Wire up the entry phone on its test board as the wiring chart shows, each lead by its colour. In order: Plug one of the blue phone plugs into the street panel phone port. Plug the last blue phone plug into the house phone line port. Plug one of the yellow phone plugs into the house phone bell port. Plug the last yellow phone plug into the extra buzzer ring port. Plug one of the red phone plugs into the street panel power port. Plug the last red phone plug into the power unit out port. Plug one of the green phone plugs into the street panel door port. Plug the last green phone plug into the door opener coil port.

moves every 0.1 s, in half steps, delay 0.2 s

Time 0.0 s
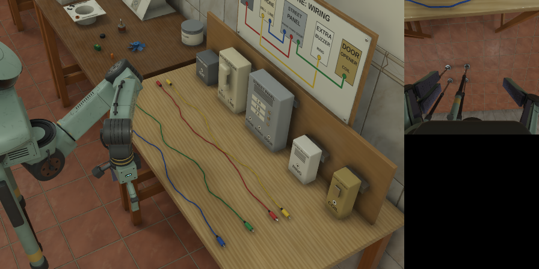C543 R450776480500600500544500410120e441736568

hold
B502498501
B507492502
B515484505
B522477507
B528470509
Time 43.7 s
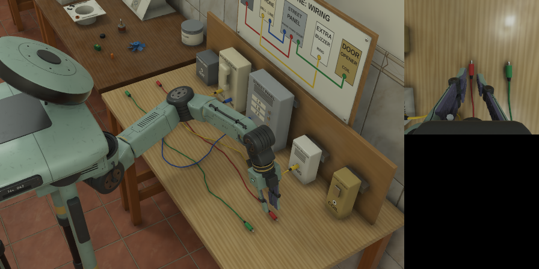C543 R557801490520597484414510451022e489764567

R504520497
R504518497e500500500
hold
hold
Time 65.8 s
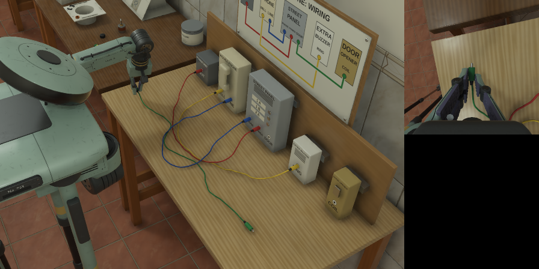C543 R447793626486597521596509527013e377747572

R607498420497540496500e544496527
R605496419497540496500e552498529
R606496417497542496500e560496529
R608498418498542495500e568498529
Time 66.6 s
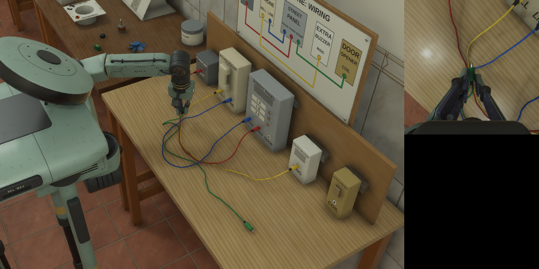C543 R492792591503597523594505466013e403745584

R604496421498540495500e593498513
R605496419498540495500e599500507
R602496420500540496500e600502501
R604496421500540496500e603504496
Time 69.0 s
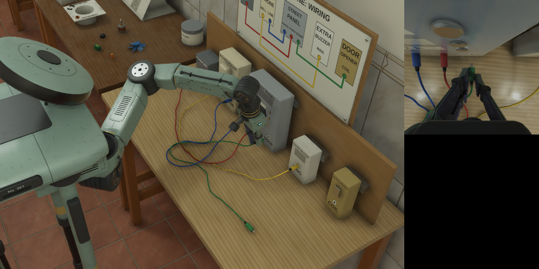C543 R552794557522597512551500414013e456748583

R517502510500502500500
R516500509
R512500507e507494495
R510500506
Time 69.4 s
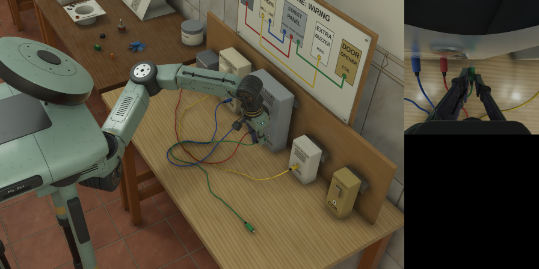C543 R555794559521597512550500414013e458749582

R512500507
R516500509501500498500
R516500509
R517500510
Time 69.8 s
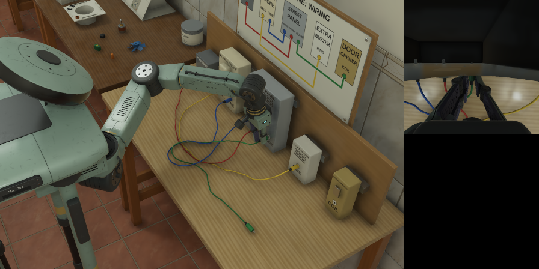C543 R557794560521597512551500414013e460748582

hold
hold
R505500503
R502500501
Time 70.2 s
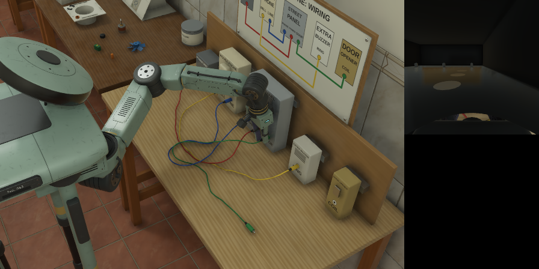C543 R558794561520597512550500414013e461749581

R498500499
R497500498
hold
hold
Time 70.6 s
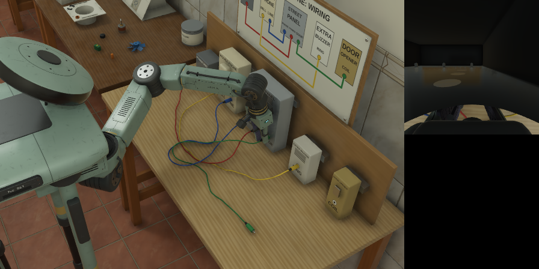C543 R558794561522597513550500414013e460749582

R500500500500500500500
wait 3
R498500499500500500517
hold
hold
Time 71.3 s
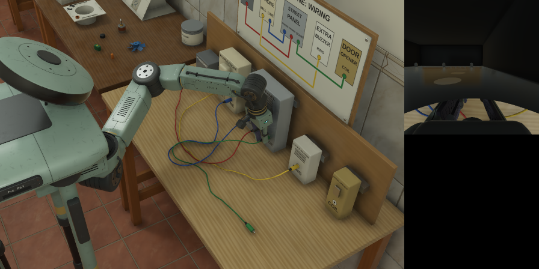C543 R558794561522597513550500414013e459749582

hold
hold
hold
R493492496
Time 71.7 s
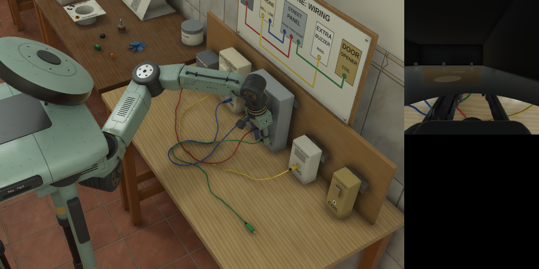C543 R557794560522597513550500414030e459749582

R477476485
R465466464500508500500
R465474435502528501500
R470488410503544502500e499492497
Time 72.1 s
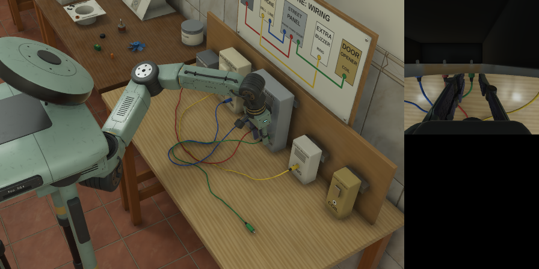C543 R554791558522597513550500413030e457747582

R476498399503552502500e507494495
R480500397504556500500
R480502397503556499500
R481504400503554499500
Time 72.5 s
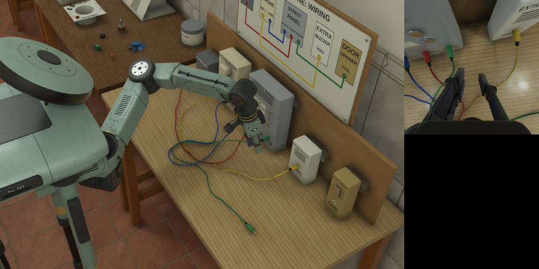C543 R548788539525596508519503402030e458746581

R482504398503556499500e536506486
R482502398503556502500e539502483
R481502400503556502500e544504479
R481502400503554499500e545506477
